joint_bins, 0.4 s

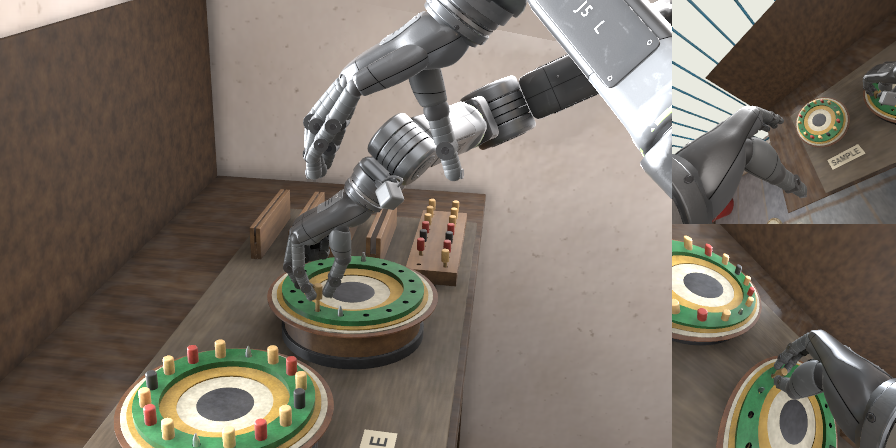R joints 60 10 -74 85 25 -77 64, 530 45 121, 3 1 -100, 99 13 3, 8, tips 14 35 125, 24 56 125, 6 59 125, -10 41 61, -21 40 55. L joints 71 70 -38 121 75 -95 40, 414 319 394, 0 0 -100, -100 5 0, 96, tips 15 12 123, 21 -106 124, 4 -106 125, -13 -107 122, -28 -104 102. Torso joints 334. Base. Camera 347 998 620, 15 -91 -39, -99 -16 0

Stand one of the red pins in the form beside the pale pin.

134 145 134 155 139 113 127 63 129 121 128 128 137 128 128 135 128 128 128 130 128 128 130 129 127 128 128 128 127 128 255 128 128 128 128 128 128 128 128 128 128 128 128 128 128 128 127 128 128 128
